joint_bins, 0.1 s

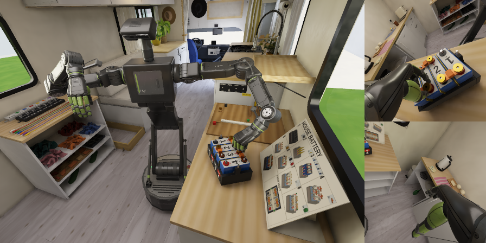R joints 86 63 -46 129 -92 95 -139, 380 -210 382, 0 -1 -100, 92 39 0, 96, tips 15 -12 123, 21 106 124, 4 106 125, -13 107 122, -28 104 102. L joints -53 104 24 75 148 -68 -104, 388 486 136, -1 0 -100, -22 98 0, 4, tips 4 -33 125, 25 -60 126, 6 -45 69, -10 -41 62, -22 -40 56. Torso joints 458. Base. Camera 1005 281 726, -82 -10 -56, -7 100 -7

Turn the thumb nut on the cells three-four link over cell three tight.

128 128 128 128 128 128 128 255 128 128 128 128 128 128 128 128 128 128 128 128 128 128 128 128 128 128 128 128 128 128 0 122 138 130 132 119 131 128 128 128 128 128 128 128 128 128 128 128 128 128
